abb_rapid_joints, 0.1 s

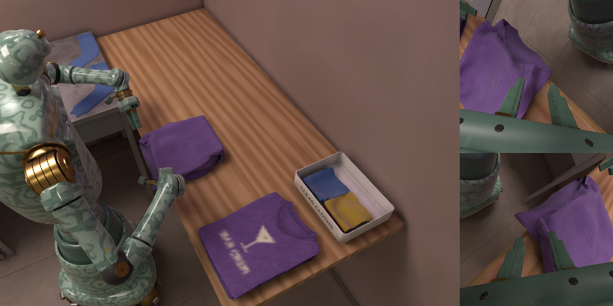R joints 15 45 -28 120 104 -87 -99, 348 -141 873, -3 68 -73, 31 70 64, 36. L joints 13 55 -26 118 110 -79 -108, 348 188 874, -1 -69 -72, -34 68 -65, 36. Torso joints 340. Base. Camera 248 -984 1984, 26 59 -77, 89 -45 -3
T_ROB_R: MoveAbsJ [14.9,45.1,-27.6,119.8,103.8,-87.0,-98.9], vmax, fine, tool0;
T_ROB_R: g_MoveTo 36.1;
T_ROB_L: MoveAbsJ [12.6,55.3,-26.4,118.4,110.3,-78.8,-107.7], vmax, fine, tool0;
T_ROB_L: g_MoveTo 36.4;
Set_torso [340.1];
Set_base [0.0,0.0,0.0];

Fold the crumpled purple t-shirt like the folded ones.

T_ROB_R: MoveAbsJ [13.5,46.1,-26.3,120.9,103.7,-85.7,-98.8], vmax, fine, tool0;
T_ROB_L: MoveAbsJ [10.7,56.6,-24.8,119.4,110.2,-77.0,-107.9], vmax, fine, tool0;
